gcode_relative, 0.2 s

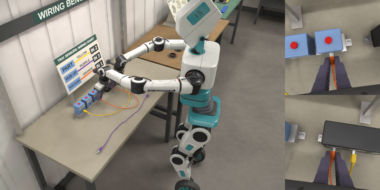R 640 31 915, 33 -7 -94, -23 -97 -1, 14. L 678 187 917, 31 -7 -95, -23 -97 0, 13. Base. Camera -19 1506 2106, 22 -75 -62, -96 -28 0

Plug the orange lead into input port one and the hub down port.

T1 G91 G1 X0.0 Y0.8 Z-0.3 A-0.1 B0.2 C0.1 S30.5
T2 G91 G1 X0.0 Y0.0 Z0.0 A0.0 B0.0 C0.0 S30.1
